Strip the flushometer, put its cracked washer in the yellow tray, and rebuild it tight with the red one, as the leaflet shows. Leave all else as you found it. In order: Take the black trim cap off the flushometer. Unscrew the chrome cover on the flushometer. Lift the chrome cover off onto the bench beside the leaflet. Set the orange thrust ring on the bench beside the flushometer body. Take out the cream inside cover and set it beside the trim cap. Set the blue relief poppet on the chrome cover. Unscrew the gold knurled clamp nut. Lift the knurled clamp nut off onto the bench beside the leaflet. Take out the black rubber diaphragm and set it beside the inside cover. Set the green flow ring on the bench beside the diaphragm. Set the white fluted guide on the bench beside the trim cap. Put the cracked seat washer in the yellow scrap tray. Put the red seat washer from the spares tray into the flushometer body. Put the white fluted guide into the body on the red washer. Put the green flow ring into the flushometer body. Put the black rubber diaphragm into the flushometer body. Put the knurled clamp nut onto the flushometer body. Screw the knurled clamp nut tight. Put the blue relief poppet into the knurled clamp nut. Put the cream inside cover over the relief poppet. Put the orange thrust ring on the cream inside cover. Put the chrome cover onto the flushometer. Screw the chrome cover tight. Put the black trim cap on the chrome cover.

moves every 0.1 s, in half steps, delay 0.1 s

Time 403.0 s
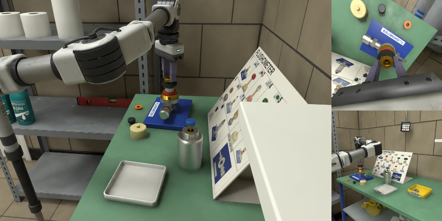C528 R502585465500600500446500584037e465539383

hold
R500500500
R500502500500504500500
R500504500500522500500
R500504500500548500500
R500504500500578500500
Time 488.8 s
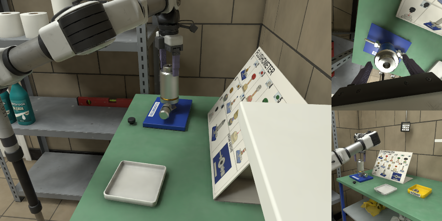C528 R502576465500600500543500410084e460523385

R477460488500478500500e502512485
R459492478500470500500e497516464
R443522471500466500500e491516450
R437540470498464501500e491520447
R443550471498462501500
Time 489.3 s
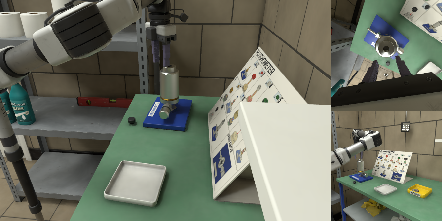C528 R494570461501600500561500421048e459525378

R447556474500462500500
R449560475500464500500
R450560476498464501500
R454562479499462503500
R457566479501462502500e490524468
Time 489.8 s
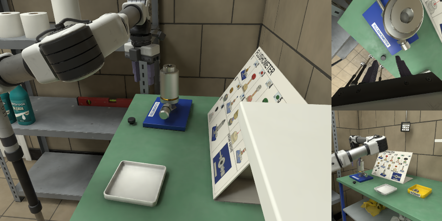C528 R479585454501600500584499447048e457532366

R460568480500464500500
R465570481500464500500
R470570485498464501500
R480562491498470501500
R490548495500478500500
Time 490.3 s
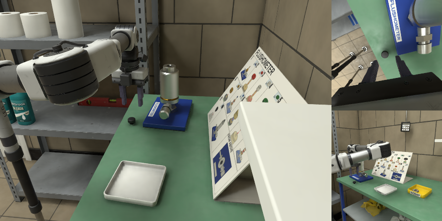C528 R469603448500600500598500479048e456541359

R496532498500488500500
R499518498
hold
hold
R500500500
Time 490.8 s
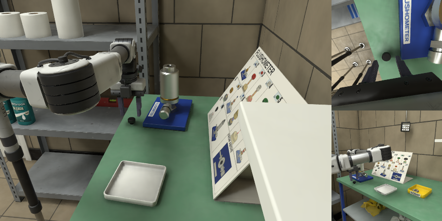C528 R468611448500600499599500489048e456545358

hold
R500502500
R500516500
R500530500
R500532500
R500522500
R500512500
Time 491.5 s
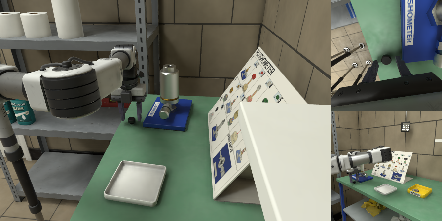C528 R468616448500600499599500489048e456547358

hold
hold
R500500500500500500468
hold
hold
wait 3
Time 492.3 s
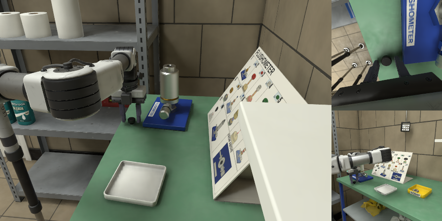C528 R468617448500600499599500489036e457548359

hold
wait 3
R500494500
R501486502
R504458502
R507426503
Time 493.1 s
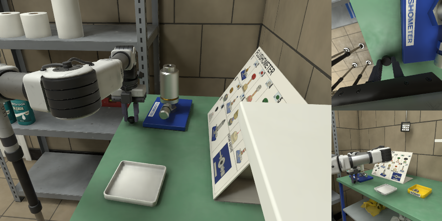C528 R468616448500600499599500489026e457547359

R516404507
R523398512
R534398517
R543400521
R550404524
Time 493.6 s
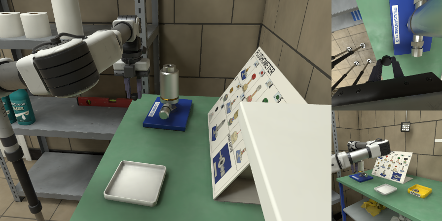C528 R473592450500600499599500489026e456536362

R556408527
R563412530
R569420533
R575434534502498499500
R576452536
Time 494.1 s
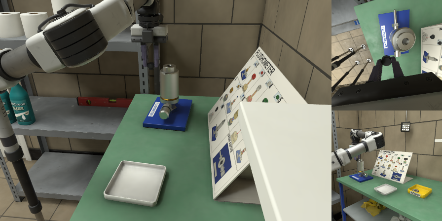C528 R489567458499600499599500489026e458525375

R562490528
R541524517
R520538506
R507534503
R500524500
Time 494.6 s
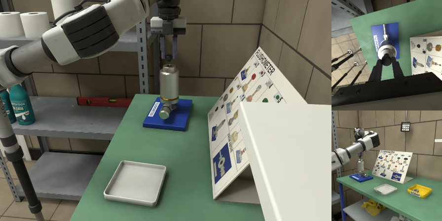C528 R502566464500600500599500490026e462526385

R500516500
hold
R500502500
hold
hold
R500506500
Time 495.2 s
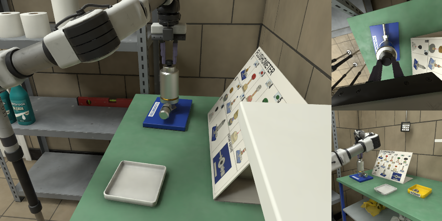C528 R502570464500600500599500490026e462528385

R500514500
R500516500
R500514500
R500510500
R500504500
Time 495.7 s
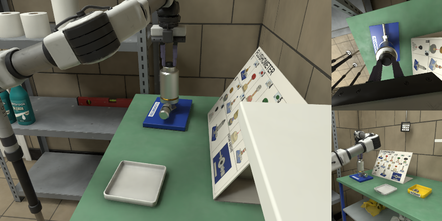C528 R502572464500600500599500490026e462529384

R500500500
R500496500
R500494500
hold
hold
R500500500
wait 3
R500500500500500500524
hold
hold
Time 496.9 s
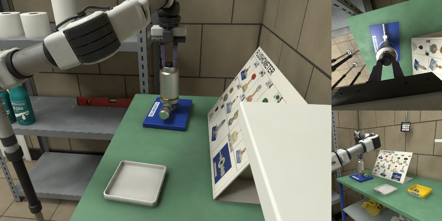C528 R502572464500600500599500490026e462529384

hold
hold
hold
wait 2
R498472501500500500520
R494444501
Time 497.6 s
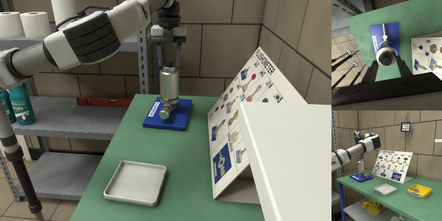C528 R502572464500600500599500490050e462529384

R472430503
R448432506
R425450511
R410470513
R405482513
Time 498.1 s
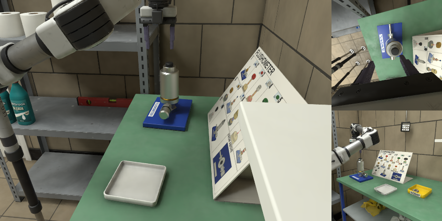C528 R495557465500600500599500490070e459520384

R408486511
R425490511
R446492507
R472496503
hold
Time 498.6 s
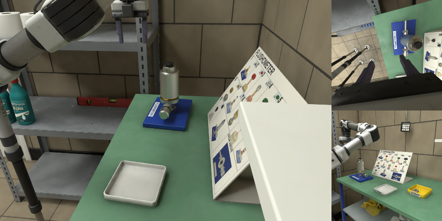C528 R471552468501600500599499490070e456515382

hold
hold
hold
hold
hold
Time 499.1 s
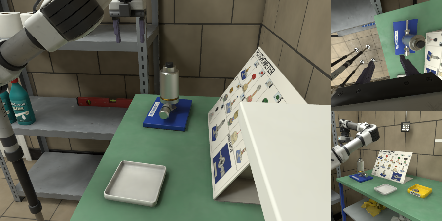C528 R470552468500600500599500490070e455515382

hold
hold
hold
hold
hold
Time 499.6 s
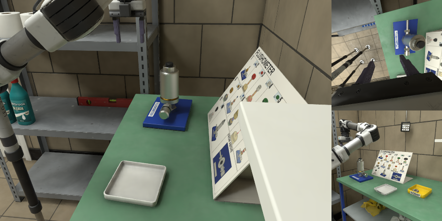C528 R470552468500600500599500490070e455515382

done
